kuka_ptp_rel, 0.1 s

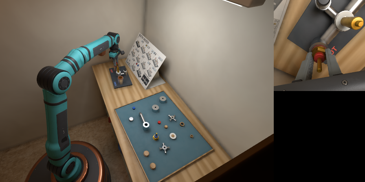R joints -24 18 80 0 82 -92, 773 315 89, 0 0 -100, -90 -44 0, 27. Camera 214 -563 825, 46 51 -73, 74 -67 0

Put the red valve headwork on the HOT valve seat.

PTP_REL {A1 0.01, A2 -0.02, A3 0.03, A4 0.05, A5 -0.04, A6 12.07}
GRIP(15.9)
